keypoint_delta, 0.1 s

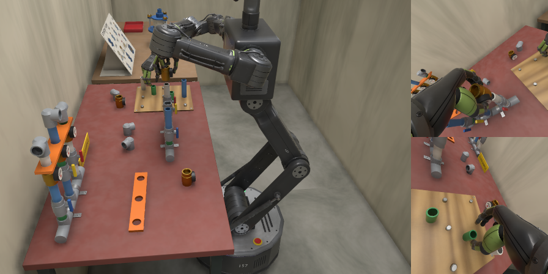R -262 836 1719, 0 100 -1, -58 -1 -82, 43, tips 15 18 124, 24 76 125, 6 76 125, -10 40 66, -22 39 59. L -151 637 1416, -1 100 2, 99 1 10, 44, tips 15 -19 124, 24 -77 125, 6 -78 126, -10 -43 56, -22 -41 51. Base. Camera 1702, 1 57 82, 100 -2 0

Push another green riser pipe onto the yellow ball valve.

R500503501498501496503501503t500500500i500500500m500500500r500500500l500500500 L500503501485500498516500501t500487498i499505499m500506499r500500500l501500500 B500500500
